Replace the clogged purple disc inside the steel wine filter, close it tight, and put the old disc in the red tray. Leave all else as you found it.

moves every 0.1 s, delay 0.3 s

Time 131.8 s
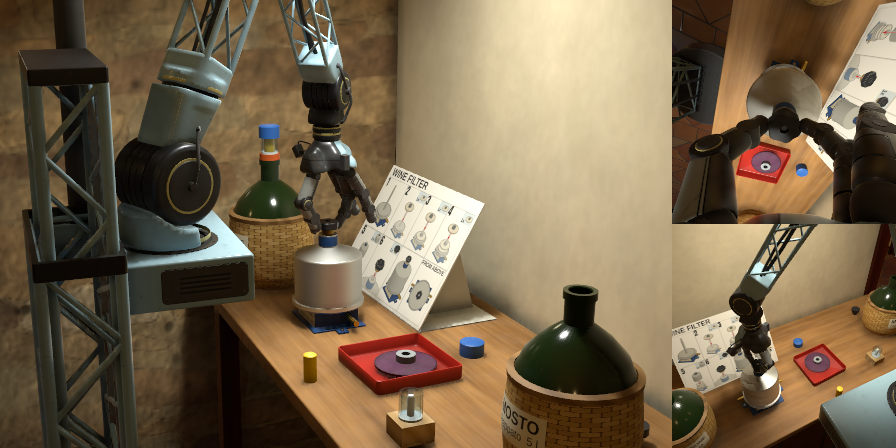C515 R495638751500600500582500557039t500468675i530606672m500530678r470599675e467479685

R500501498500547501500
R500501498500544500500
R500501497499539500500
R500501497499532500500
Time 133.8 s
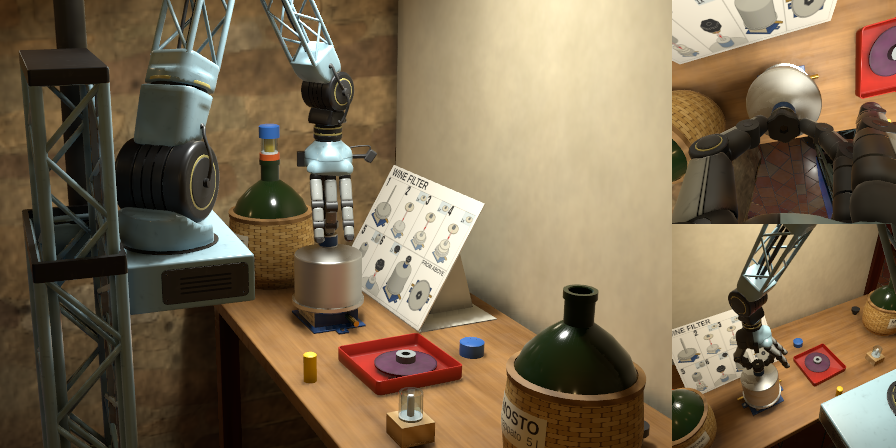C515 R496638751500600500508500400039t500468675i530606672m500530677r470599675e451478695

R498501499500519501500
R498501499500519500500
R499501499499519500500
R498501499500519500500
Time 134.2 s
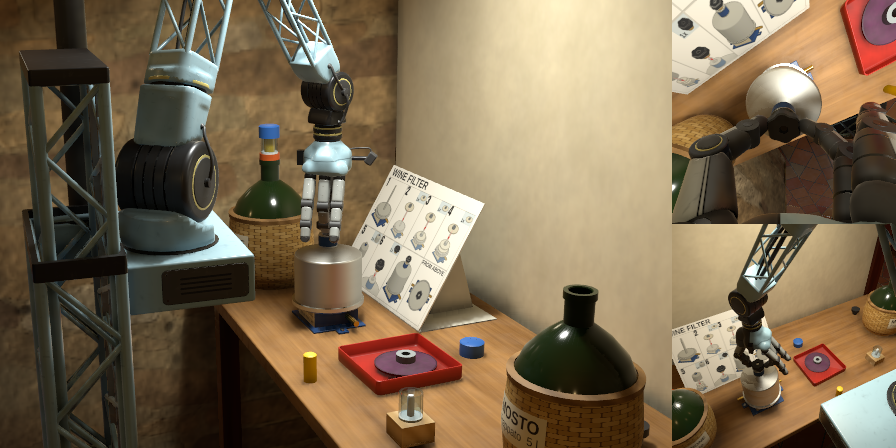C515 R496638751500600500479500402039t500468676i530606672m500530677r470599675e449479696

R499501499500519501500e490502507
R499501499500513500500
R499501499500505500500
R499501499500501500500
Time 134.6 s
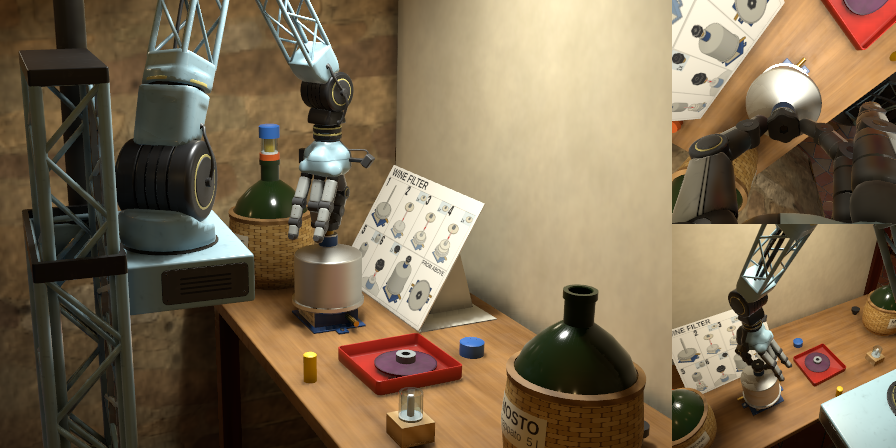C515 R496638751500600500453500412039t500468676i530606672m500530677r470599675e447479697

hold
hold
R500500500500500500500
hold
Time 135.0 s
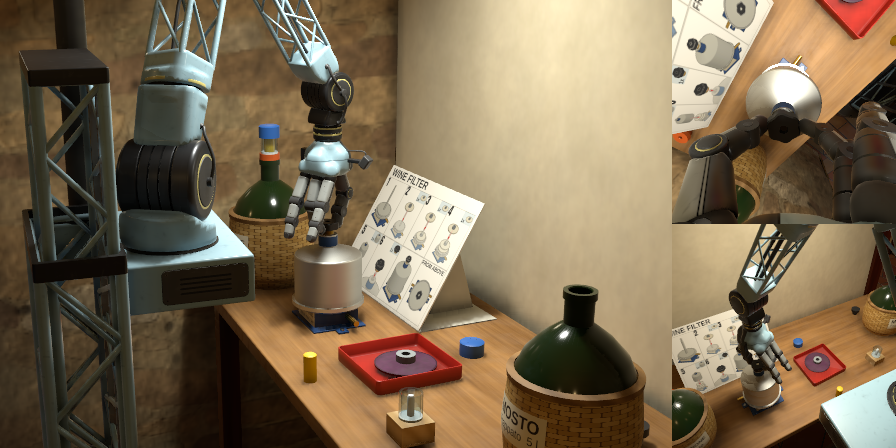C515 R496638751500600500445500416039t500468676i530606672m500530677r470599675e445479699

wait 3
Rt500512497i500501499m500481495
Rt500499500i500501500m500499500
Ri500501500m500501500
hold
Rt500500499
Rt500499500m500500499
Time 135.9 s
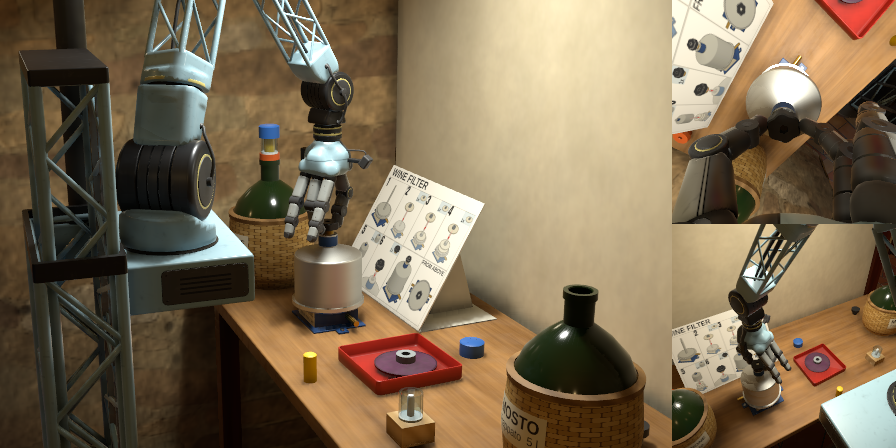C515 R496638751500600500445500416041t500466676i530605672m500531678r470599675e444479699

Rt500495500i500502499m500504500r500502499
Rt500493500i500508494m500507500r500513492
Ri500510493r500519488
Rt500497500i500515489m500503500r500518487
Rr500512491
Rr500508494
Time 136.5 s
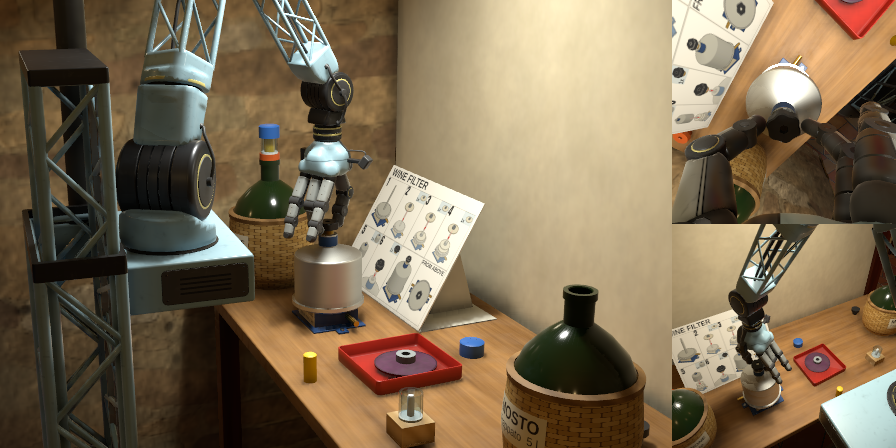C515 R496638751500600500445500417050t500462676i530607671m500535678r470603673e444479699

Ri500505496
Ri500505496r500502498
Ri500504496
R500500499500494500500r500502498
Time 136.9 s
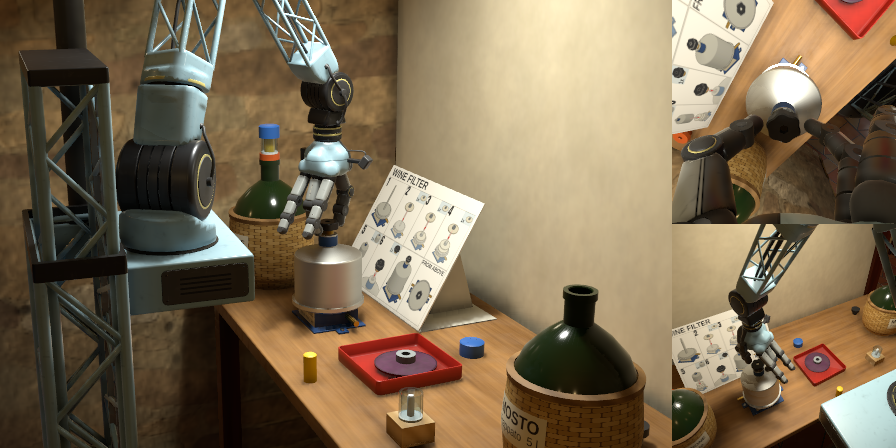C515 R496638751500600500445500417056t500459676i530619662m500538678r470622659e444479699

R499500499500484500500i500503497r500503497
R499500500500472500500
R499500500500460500500
R500500500500453500500r500504496
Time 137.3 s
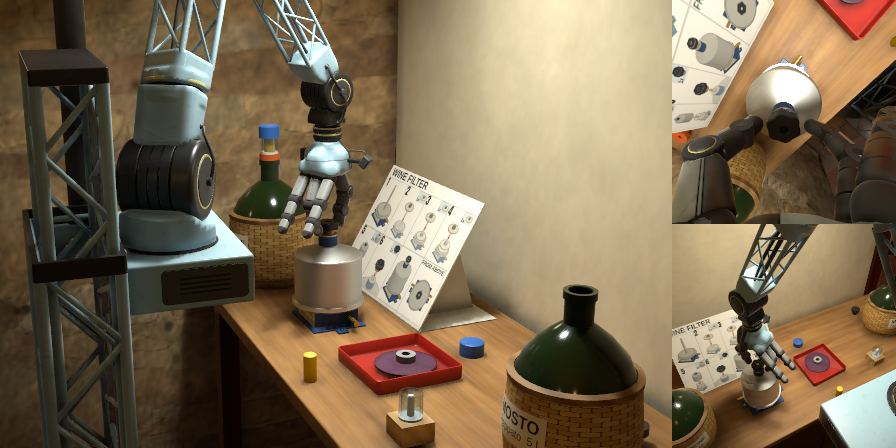C515 R496638751500600500448500415056t500459676i530621660m500538678r470622660e445479699

R500500500500451500500i500504496
R500500500500451500500
R500500500500451500500
R500500500500451500500i500503498
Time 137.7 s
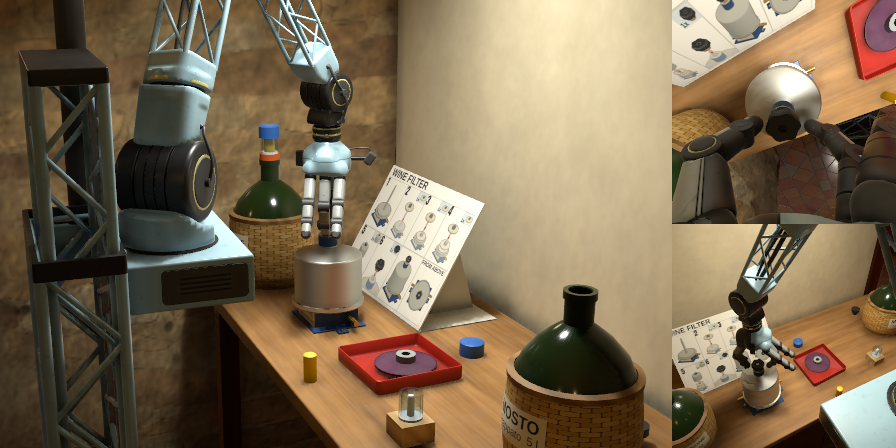C515 R495639750500600500499500400056t500459676i530622659m500538678r470622659e449479696

R500500500500452500500
R501500500500453500500
R501500500500453500500
R500500500500453500500
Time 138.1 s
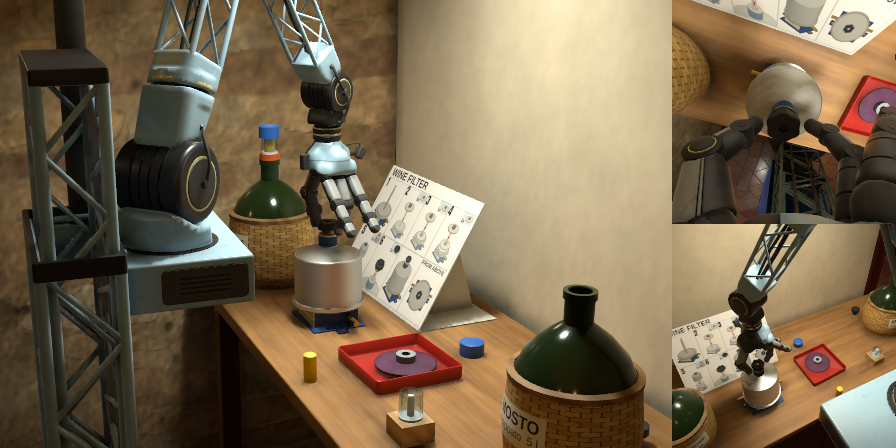C515 R495639751500600500566500425056t500459676i530623659m500538678r470622659e454478693

R500500500500454500500
R500499499500457500500t500502500m500498500r500503497
R500499499500464500500t500505500m500496500
R500500500500475500500m500496500
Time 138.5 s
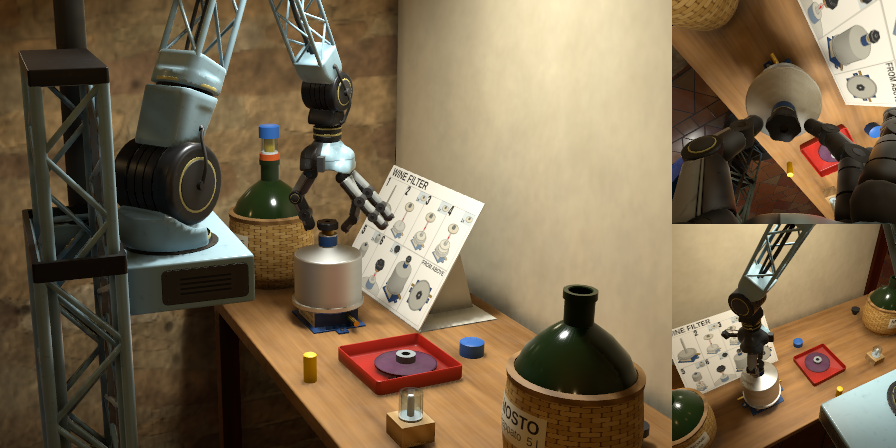C515 R496639751500600500599500486056t500459676i530625657m500538678r470622659e459478690

R500500500500488501500t500504500m500496500r500503497
Rt500504500m500496500
R500500500500500500500t500504500m500496500
R500500500t500504500m500496500
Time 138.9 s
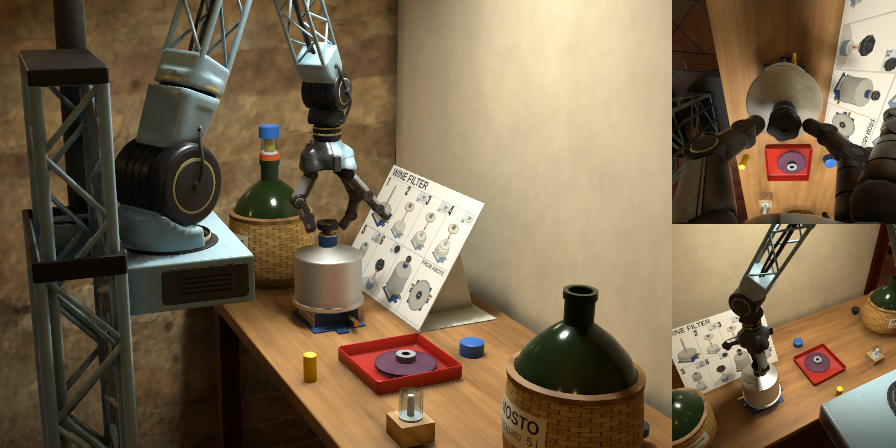C515 R496639751501600500593500538049t500462676i530625657m500535678r470621660e463479687

Rt500501500m500499500
R501500499501503500500t500509498i500496504m500485496r500502498
R501500500501510500500t500518494i500493506m500472490r500498502
R500500500500516500500t500524492i500493506m500465486r500494504
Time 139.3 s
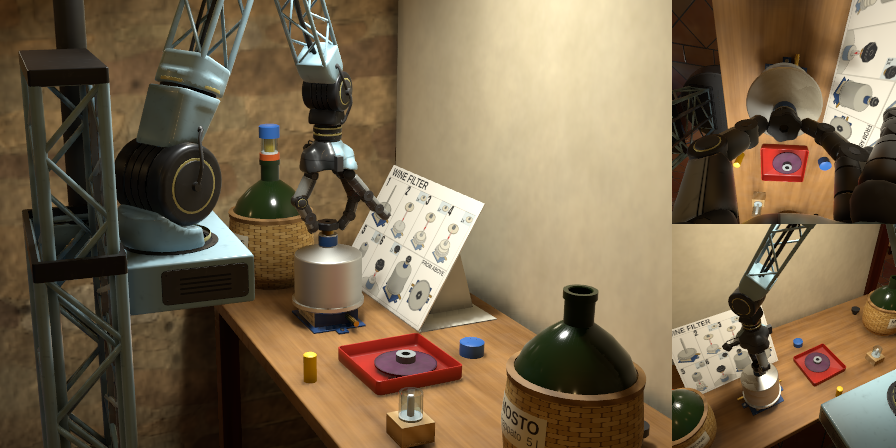C515 R496639751500600499591500541043t500466676i530625657m500532678r470621661e464479687

R500500500500519500500i500492506r500493505
R500500500500520500500t500524492i500492506m500466486r500492506
R500499500500520500500i500492506r500492505
R500499500500520500500t500524492i500492505r500492505
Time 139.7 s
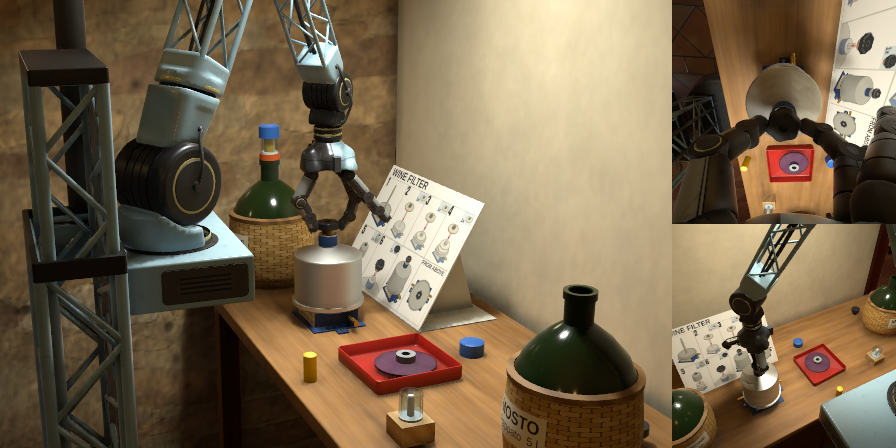C515 R496639751500600500596500529039t500467675i530619662m500529677r470617663e463479688

R500500500500519500500i500492505
R500499500500519500500i500492505r500493504
R500499500500520500500i500492504r500493504
R500500500500520500500
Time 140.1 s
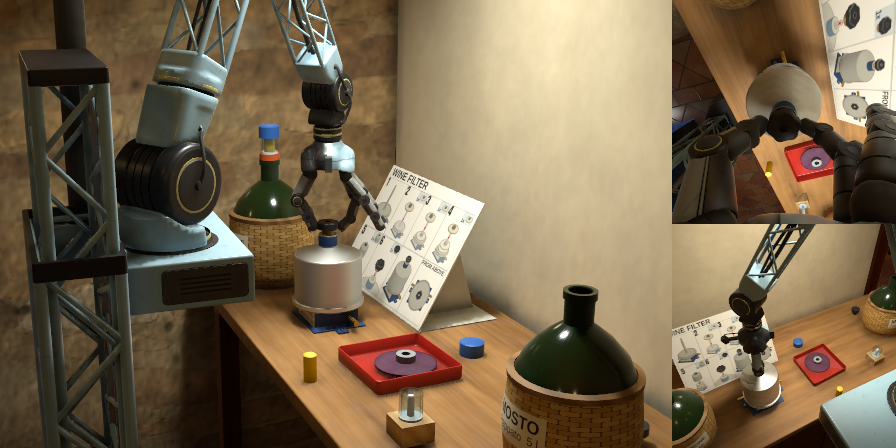C515 R496639751500600500600500500039t500467675i530610669m500529677r470607670e460478689

R500499500500519500500
R500499500500519501500i500495502r500498501
R500500499500519500500
R500499499500520500500
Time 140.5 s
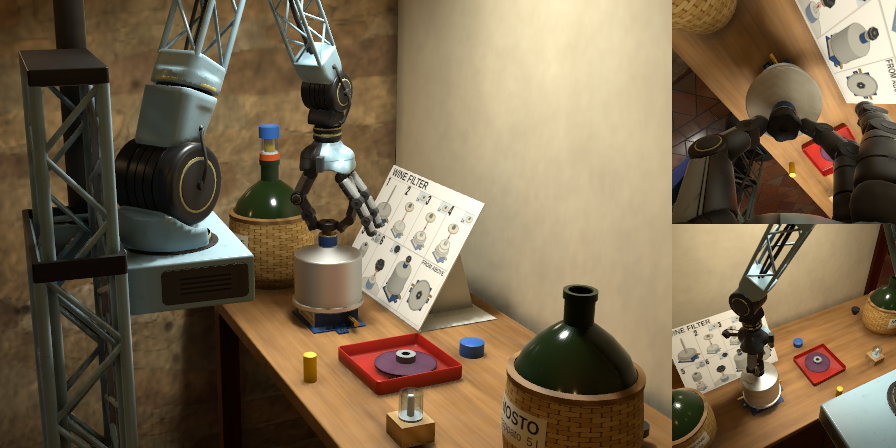C515 R496639751500600500596500471039t500467675i530599674m500529677r470600674e458478690

R500499500500520500500
R500500500500519500500
R500499499500519500500
R501499499500520501500
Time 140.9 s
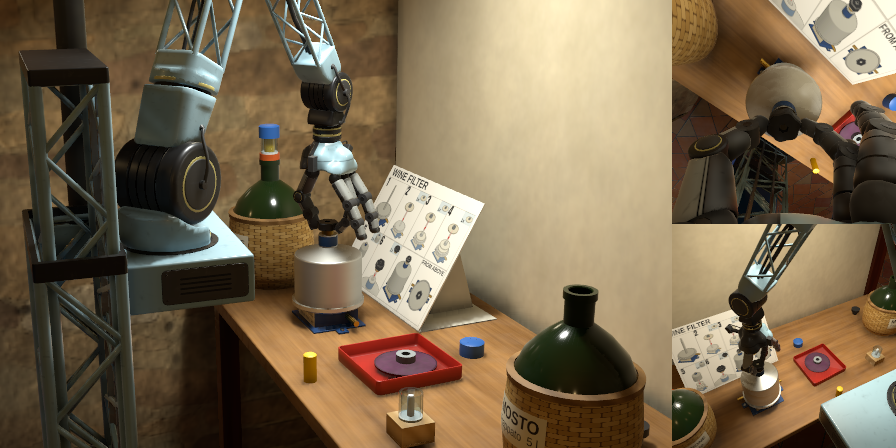C515 R496639751500600500583500445039t500468675i530595676m500530677r470598675e456478692

R500499499500519501500
R500499499500519500500
R500499499500519500500
R500499499500520500500
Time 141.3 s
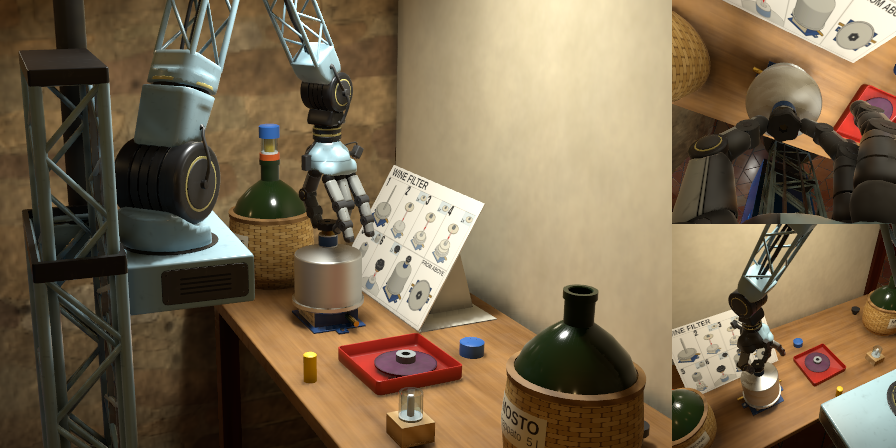C515 R496639751500600500564500423039t500467675i530595676m500529677r470598675e454478693

R500499499500520500500
R500499499500519500500
R500499499500519500500
R501499499500520500500
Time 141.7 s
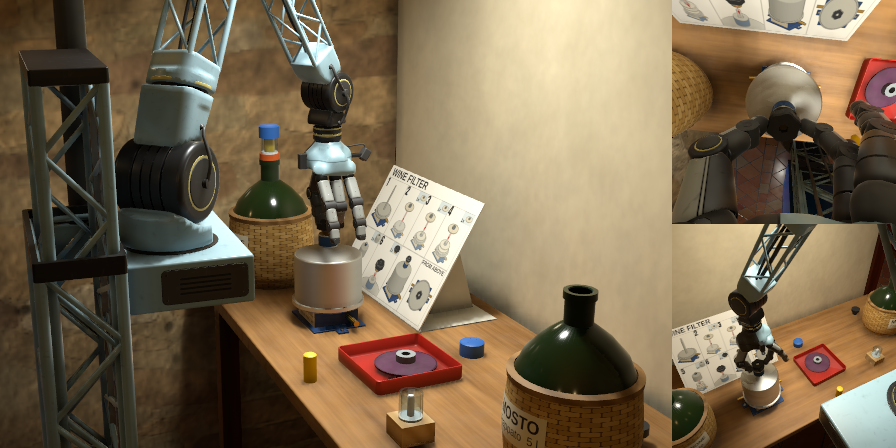C515 R495639751500600500539500408039t500467675i530595676m500529677r470598675e452479695

R501499499500520500500
R500499499500519500500
R500499499501519500500
R501499498501519500500
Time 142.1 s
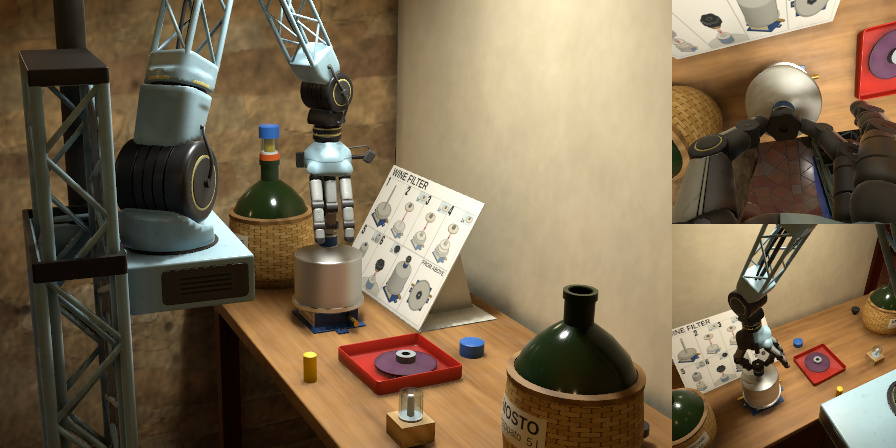C515 R495639751500600500511500401039t500467675i530595676m500529677r470598675e449479696

R501499498500520500500
R501499499500520500500
R501499499500519500500
R501499498500519500500
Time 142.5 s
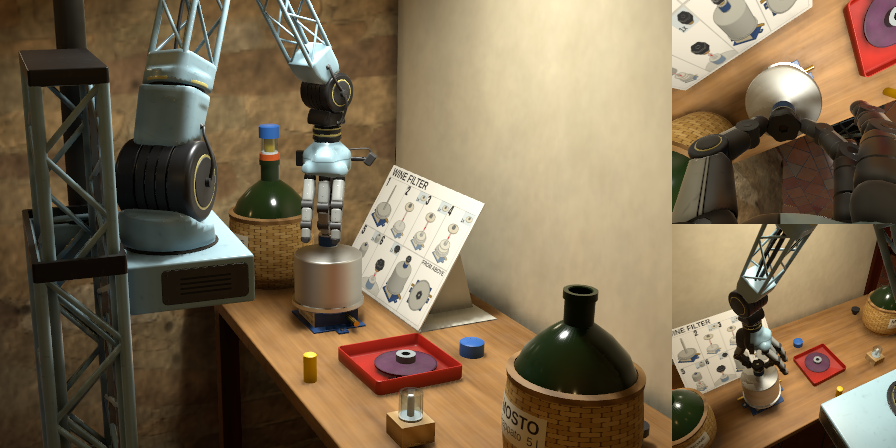C515 R495639751500600500483500402039t500467675i530595676m500529677r470598675e447479697

R501499498500520500500e490501506
R501499498500517500500e486502508
R501499498500510500500
hold
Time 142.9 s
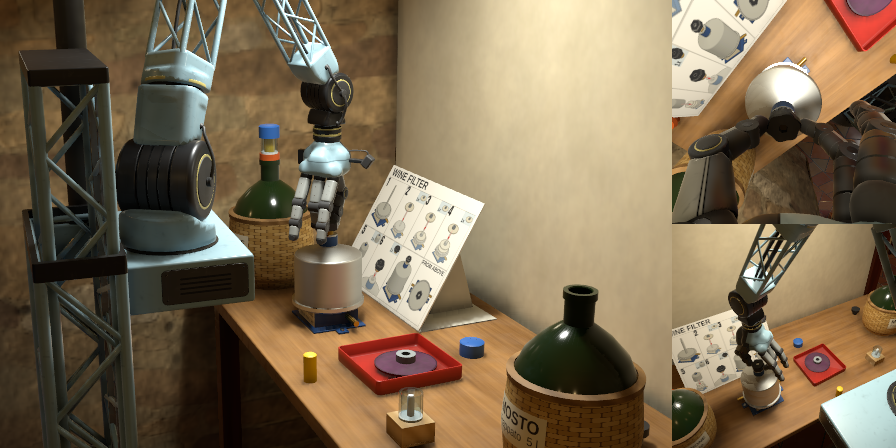C515 R495639751500600500455500411039t500467675i530595676m500529677r470598675e445480699

R501499498
hold
R500500499500500500500
hold
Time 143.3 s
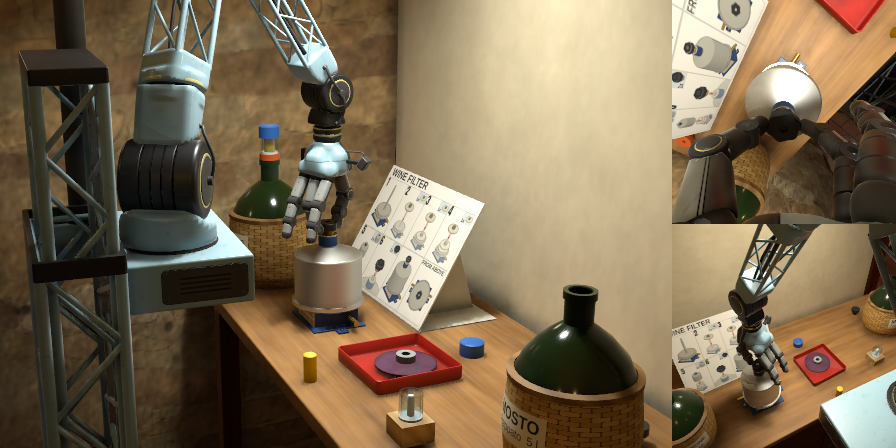C515 R495639751500600500441500419039t500467675i530595676m500529677r470598675e441480701

hold
hold
R500500500500500500500
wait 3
Rt500521493m500470489r500499500
Rt500509498m500487497
Rt500499500m500500501r500501500
Rm500501500r500501500
Rt500499500
Rm500500499
Rt500498500m500501500
Rt500494500i500507497m500506500r500506497
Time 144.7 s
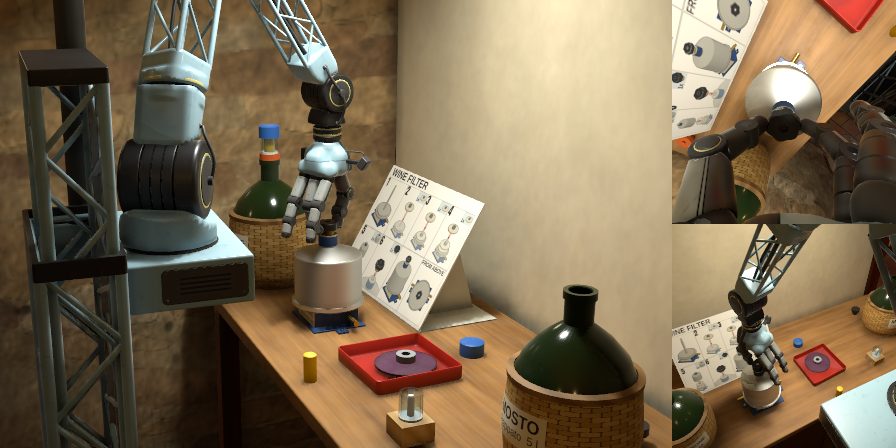C515 R495639751500600500440500420043t500465676i530595676m500532678r470599675e441480702

Rt500493500i500518490m500507500r500514491
Rt500496500i500520488m500505500r500519488
Ri500518488r500517488
Ri500513490r500512490
Ri500509493r500507494
hold
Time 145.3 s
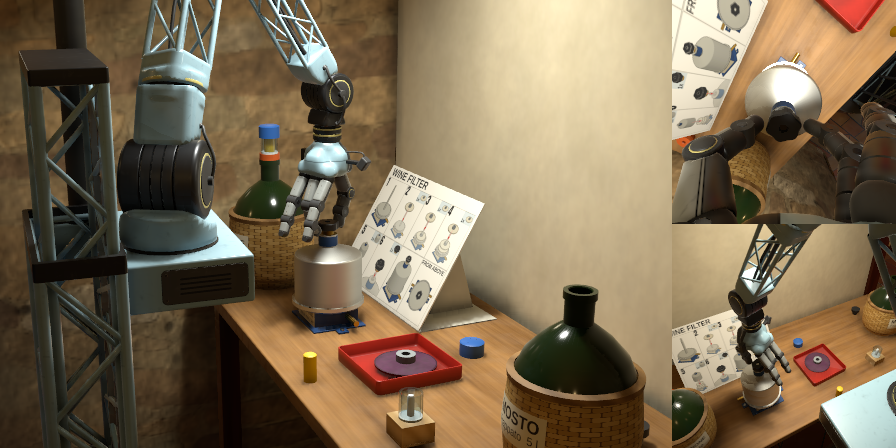C515 R495639751500600500440500420055t500460676i530610668m500538678r470611668e441480702

Ri500503498r500503498
R500500499500499500500r500501499
R500499499500491499500
R501499499500481499500r500501499
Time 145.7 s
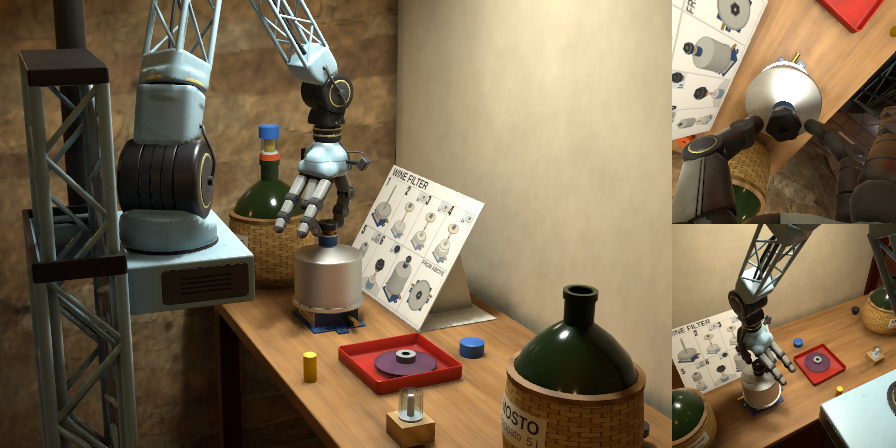C515 R495639751500600500440500420055t500460676i530624658m500538678r470623658e441480702

R501499499500468500500i500501499r500503497
R501500499500457500500
R500500500500452500500
R500499500500451500500i500502498
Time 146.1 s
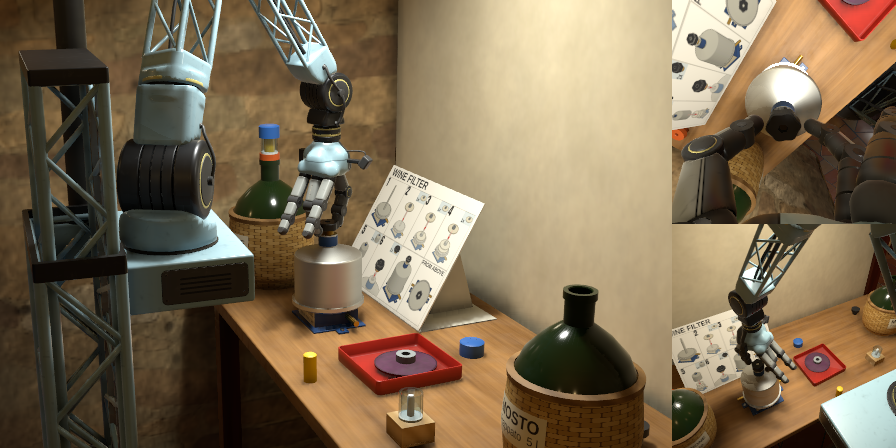C515 R495639751500600500452500412055t500460676i530623658m500538678r470622659e442480701

R500499500500451500500
R500500500500451500500
R500500500500451500500
R500500500500452500500
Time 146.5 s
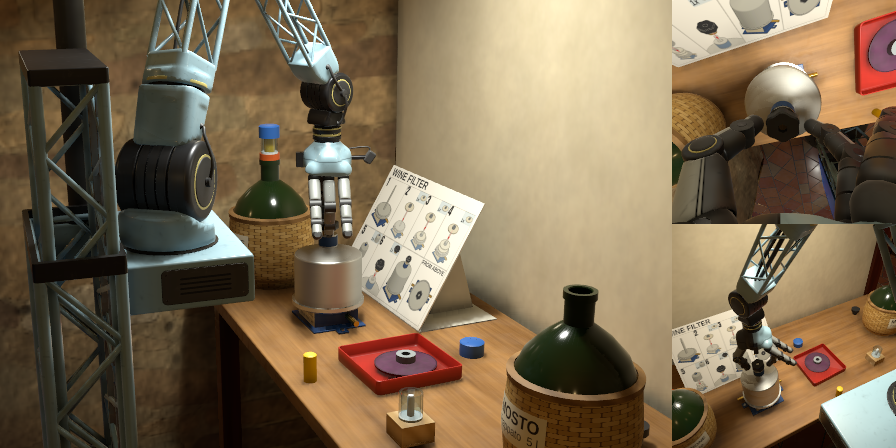C515 R496639750500600500517500402055t500460676i530623659m500538678r470622659e448479697

R500500500500452500500i500503497
R500500500500451500500
R501500500500451500500
R501499500500452500500t500501500i500502498r500503497
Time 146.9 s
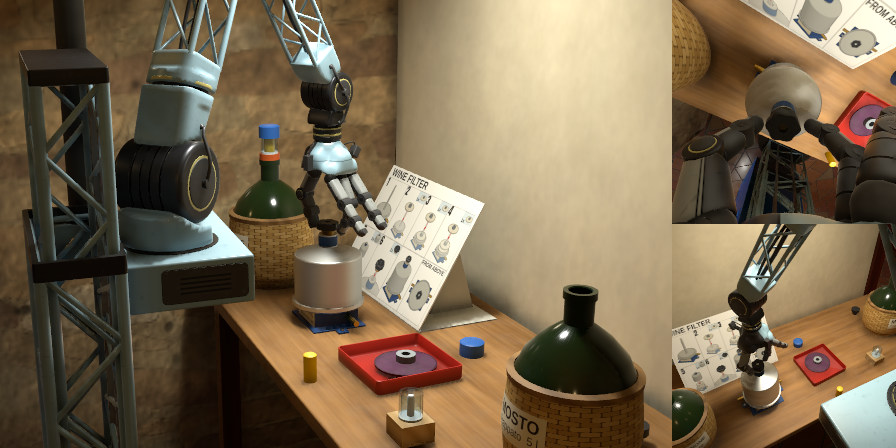C515 R496639751500600500579499438055t500460676i530623659m500538678r470622659e453478694

R500499500500460500500t500504500m500496500
R500500500500470501500
R500500499500483501500t500505500m500496500r500503497
Rt500504500m500496500
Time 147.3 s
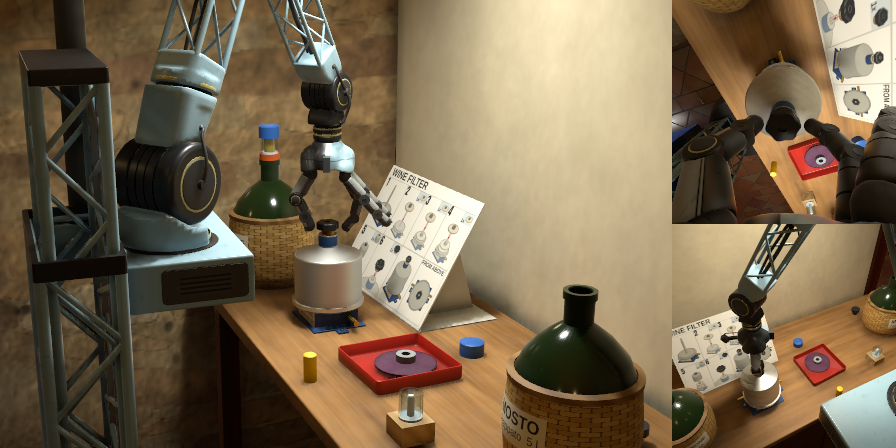C515 R496639751501600500600499506055t500460676i530622659m500538678r470622659e459478690

R500500500500499500500t500505500m500496500
Rm500496500
R500500500500501500500t500499500m500496500
R500500500501507500500t500503499
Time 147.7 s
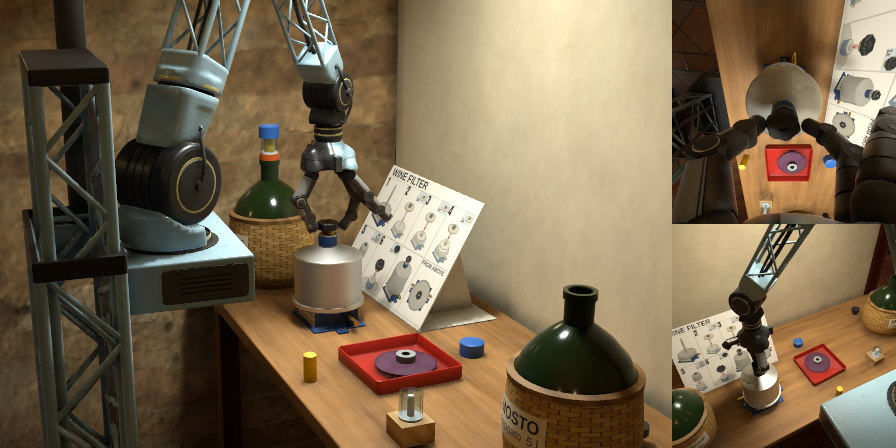C515 R496639751500600500594500535046t500464676i530622660m500534678r470621660e461478689

R500500500501514500500t500512497i500500499m500483495r500501499
R500500500500519500500t500522493i500497503m500471489r500497502
R500500500500520500500t500525492i500494505m500466486r500494505
R500499500500520500500i500493505r500493505
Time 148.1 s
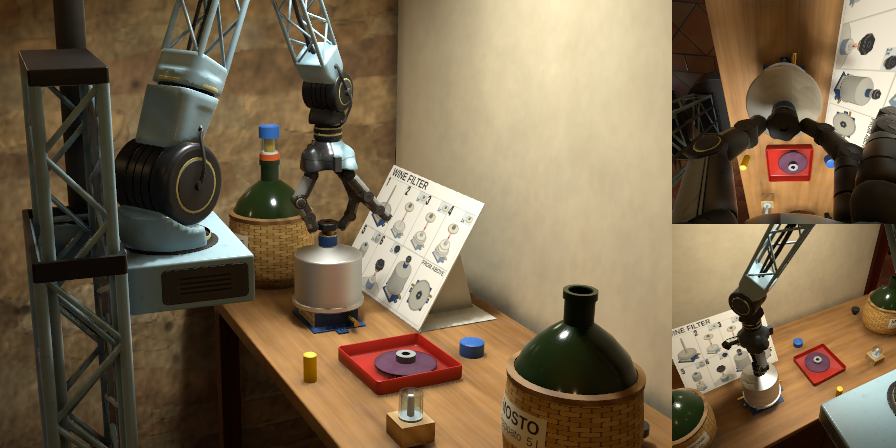C515 R496639751500600500595500531043t500465676i530622660m500531678r470621660e461478689

R500499500500520500500t500525492i500493505m500465486r500495503
R500499500500520500500i500494504r500496503
R500499500500519500500t500524492i500493504r500493504
R500499500500519500500i500493504
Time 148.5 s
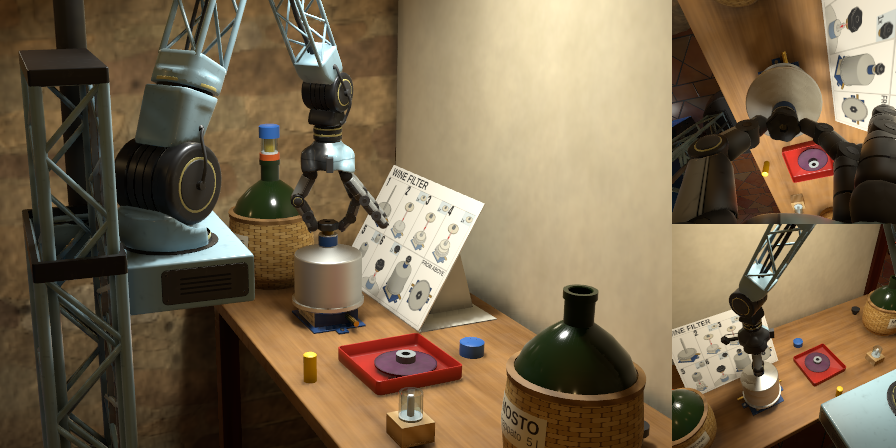C515 R496639751500600500600500504039t500467675i530615665m500530677r470613667e459478690

R500499500500520500500i500493504r500496502
R500499500500520500500i500493504r500495502
R500499500500520500500i500494503r500494503
R500499500500520500500
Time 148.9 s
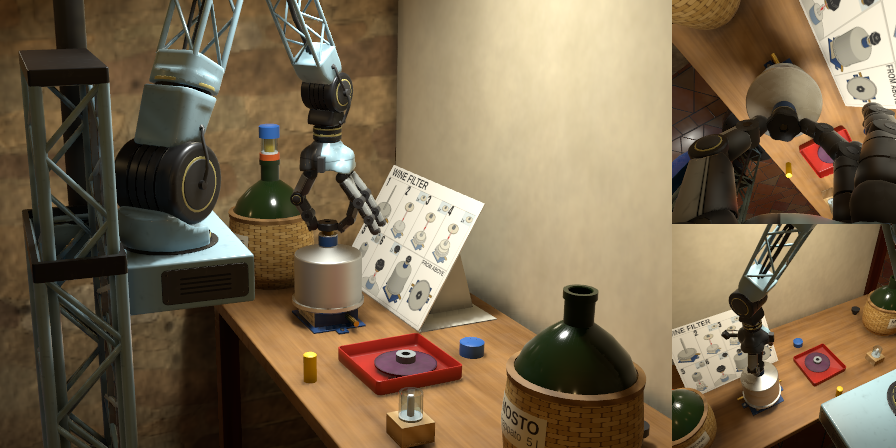C515 R496639751500600500597500475039t500467675i530606671m500530677r470605672e457478692

R500499500500520501500i500496501r500494503
R500499500500517501500i500496501
R500500500500496500500
hold
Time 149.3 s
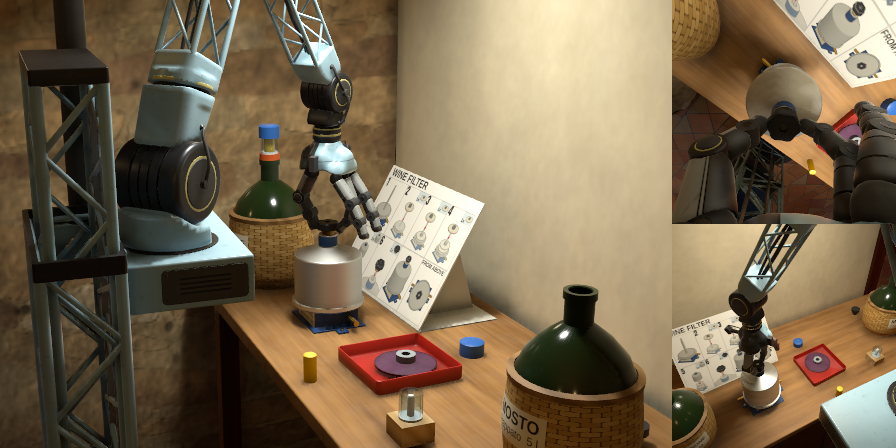C515 R496639751501600500586500449039t500467675i530599675m500530677r470599674e454478693

hold
hold
R500500499500500500500
Rt500516495m500476492
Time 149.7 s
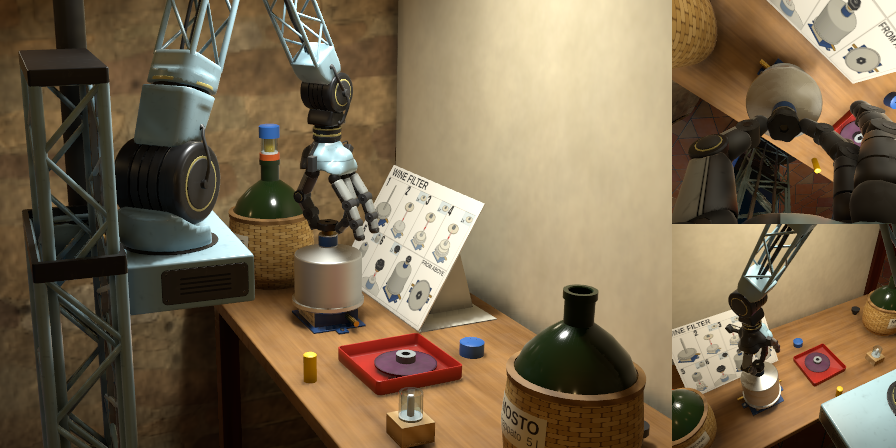C515 R496639751500600500585500447039t500468675i530595676m500530677r470595676e454478693

R500500499500499500500t500504499m500494499
Rt500499500m500500501
R500499500m500501500
R500499500500499500500
Rt500499500m500500499
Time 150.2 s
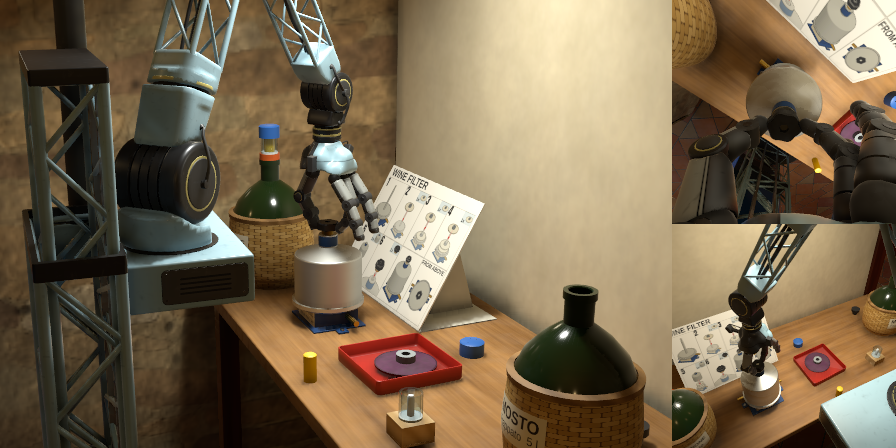C515 R496639751500600500584500446040t500467675i530595676m500530678r470595676e454478693

R500498500500499500500t500498500i500502499m500501500r500502499
R500491500t500494500i500509496m500506500r500508496
R500484500t500490500i500515492m500511500r500517491
R500479499501499500500t500489500i500517490m500512500r500521487
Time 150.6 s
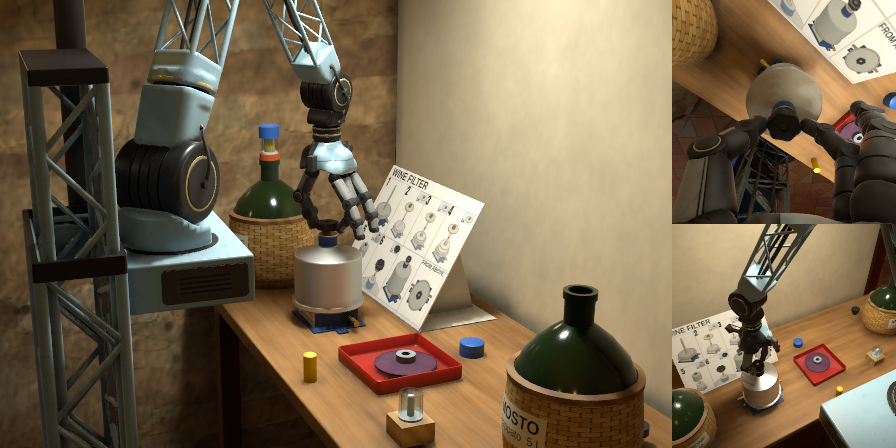C515 R496639751500600500585500447044t500465676i530595676m500533678r470595676e454478693

R500475499500496500500t500488500i500516490m500511500r500518487
R500470500500491500500t500490500i500512491m500509500
R500466500500487500500i500510492r500508494
R500466500500486500500
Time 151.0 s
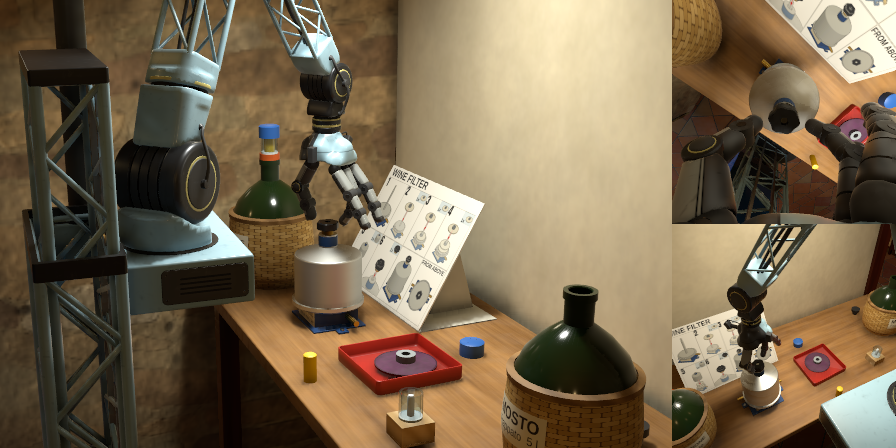C515 R495633751501600501586500448061t500457676i530608669m500542678r470611668e452476689

R500468500499486500500i500505496r500503497
R500474500499488501500
R500481500500491501500
R500487500500494500500
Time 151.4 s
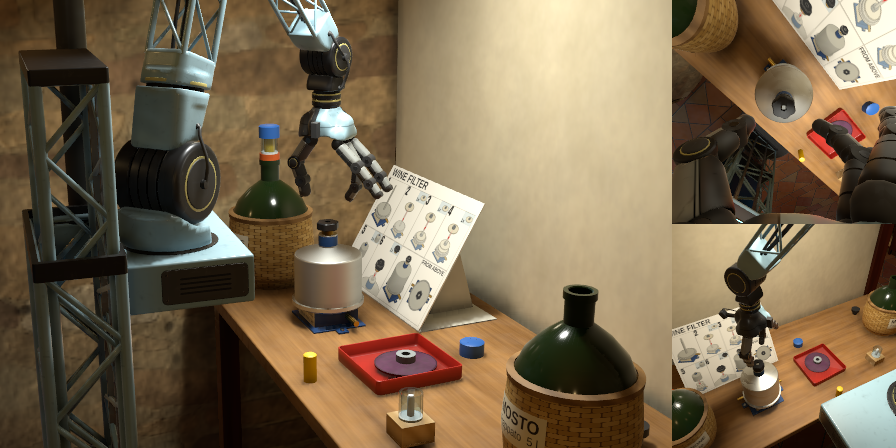C515 R496619751501600501593500463078t500448676i530622659m500550678r470623658e448472679

R500490501500496500500
R500494500
R500498500499499500500
hold
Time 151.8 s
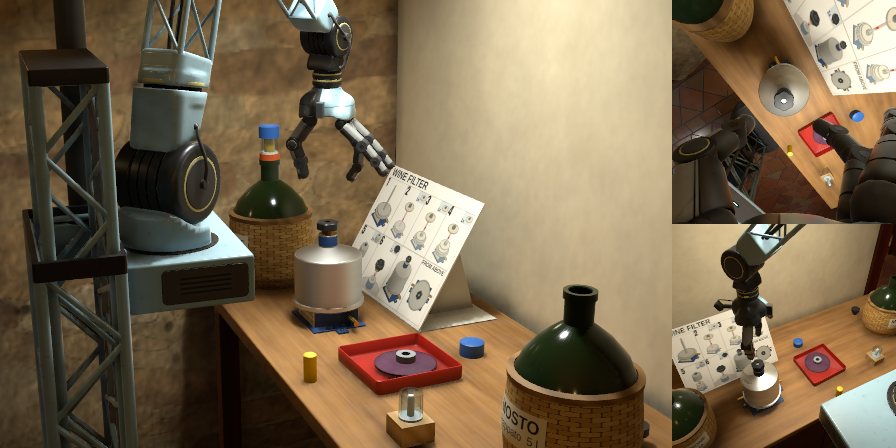C515 R496610750501600501597500476079t500448676i530625657m500550678r470624657e446471673

hold
hold
R500499499
hold
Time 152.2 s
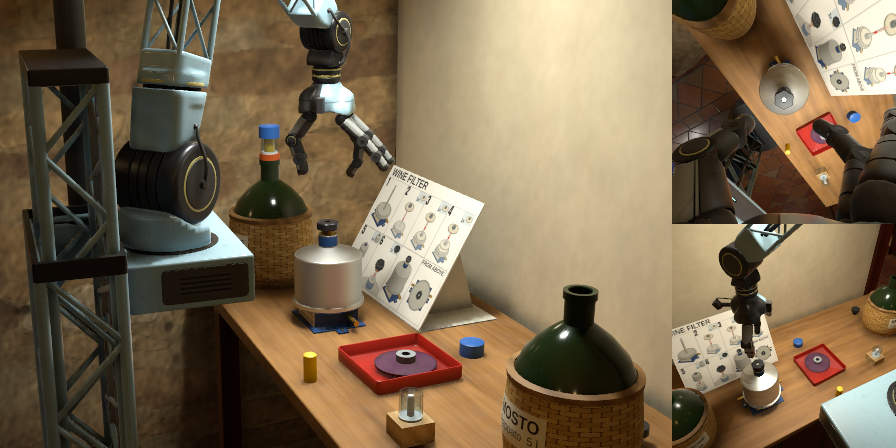C515 R495609751501600500598499479079t500448676i530625657m500550678r470624657e445470673

hold
hold
hold
hold
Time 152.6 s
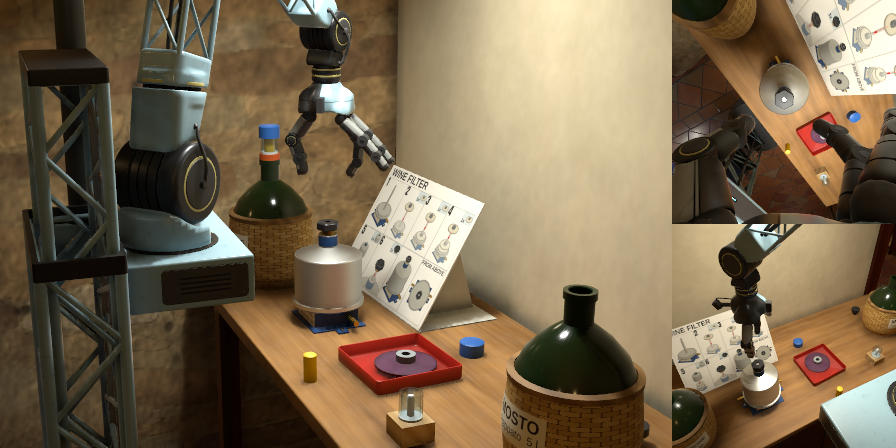C515 R495609751501600500598499479079t500448676i530625657m500550678r470624657e445470673

hold
hold
hold
hold
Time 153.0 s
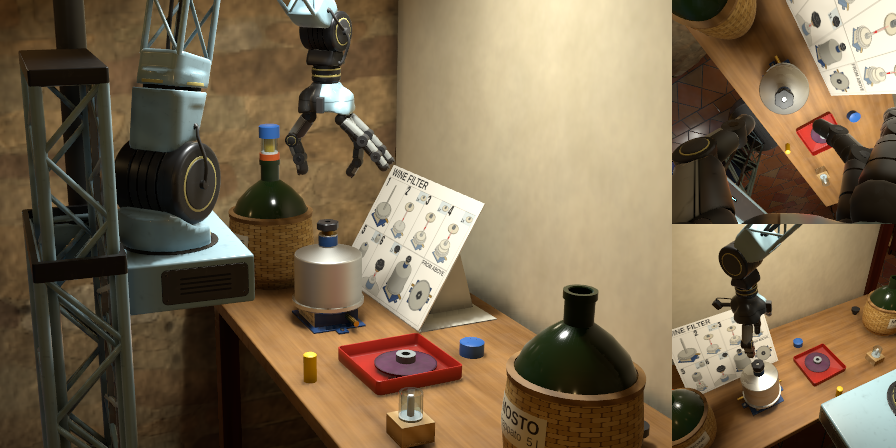C515 R495609751501600500598499479079t500448676i530625657m500550678r470624657e445470673

hold
hold
hold
hold
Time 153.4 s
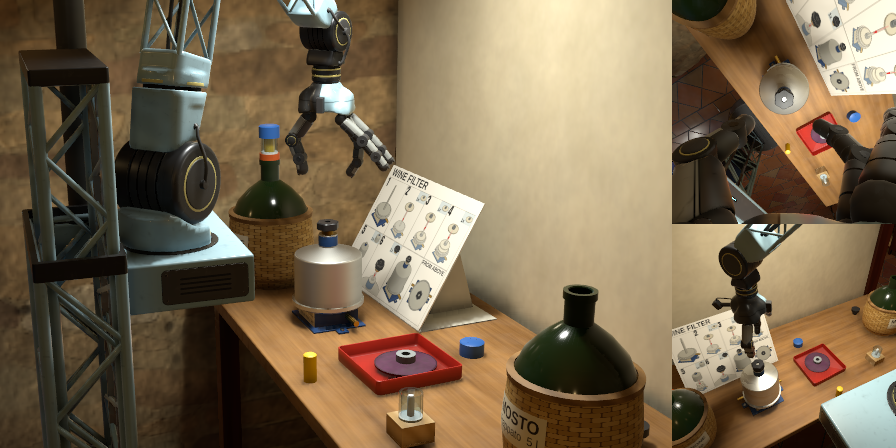C515 R495609751501600500598499479079t500448676i530625657m500550678r470624657e445470673

done
